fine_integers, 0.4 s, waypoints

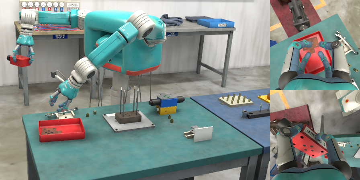R 499 -214 218, 19 2 -98, -17 98 -1, 84, tips 0 -49 123, 11 0 123, 0 48 122, -54 0 123. L 605 214 132, 31 -51 -80, -21 -86 46, 35, tips 0 22 121, 21 0 121, 0 -26 122, -20 0 121. Base. Camera 1412 1370 707, -70 -63 -34, -68 73 5
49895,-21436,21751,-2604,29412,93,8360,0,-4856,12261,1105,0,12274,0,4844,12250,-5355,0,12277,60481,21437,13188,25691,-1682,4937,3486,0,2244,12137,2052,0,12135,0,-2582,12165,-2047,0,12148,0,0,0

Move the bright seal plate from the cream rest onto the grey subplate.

49830,-21367,21960,-2578,29416,162,6904,0,-1152,11164,-2787,300,8773,600,-655,9555,-551,500,10876,60449,21431,13192,25683,-1689,4948,3708,0,2482,12281,2463,0,12309,0,-2582,12365,-2459,0,12323,-160,-239,390
